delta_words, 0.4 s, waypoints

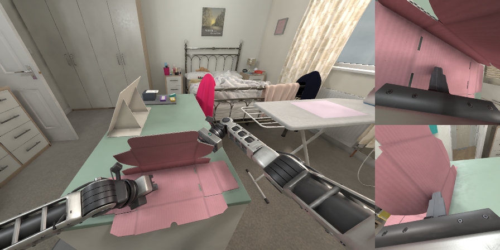R 16 369 375, -79 30 -53, -56 0 83, 0. L -124 441 270, 35 75 57, 84 -51 16, 0. Base. Head -8 32. Camera 459, 0 53 85, 100 0 0

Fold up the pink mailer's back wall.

R right 1 down 13 near 9 tipaway 4 ccw 2 tipright 6 L right 1 down 9 near 3 tipnear 1 open 1 B500500500
